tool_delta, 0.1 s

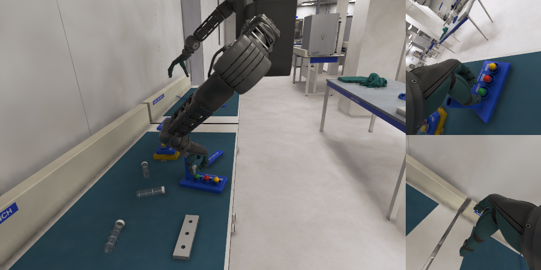R -171 227 1592, 0 100 0, -99 0 15, 96, tips 15 -12 123, 21 106 124, 4 106 125, -13 107 122. L -51 481 817, -13 98 18, -82 0 -58, 29, tips 15 -24 125, 24 -69 125, 6 -69 125, -10 -40 65. Base. Camera 555, -2 38 92, 100 5 0

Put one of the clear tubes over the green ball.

R500500500 L491499456500500500501t500500500i500500500m500500500r500500500 B500500500
